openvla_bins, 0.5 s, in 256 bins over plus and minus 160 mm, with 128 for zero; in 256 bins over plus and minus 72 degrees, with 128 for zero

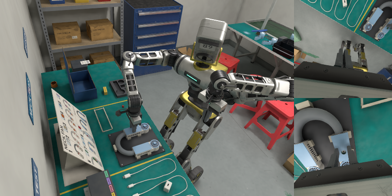R -82 175 1216, -8 76 65, -42 -62 66, 26. L 259 90 928, -8 75 65, -64 -54 55, 4. Base. Camera 983, 8 -76 -65

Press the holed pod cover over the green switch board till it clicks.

127 135 134 128 128 128 61 128 128 128 128 128 128 16 128 128 128
